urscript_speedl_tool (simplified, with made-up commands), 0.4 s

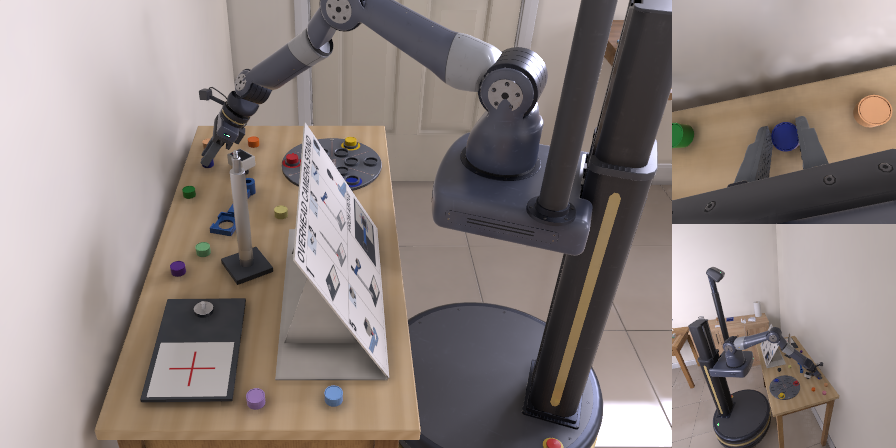R -322 873 1453, -57 82 -6, -9 1 100, 28. Base. Camera 898, 0 60 80, 100 0 0

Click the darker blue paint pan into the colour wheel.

speedl(in_tool([0.029, -0.004, -0.054, 0.00, 0.00, 0.00]), a=5)
rq_move(255)
set_base([0.000, 0.000, 0.000])
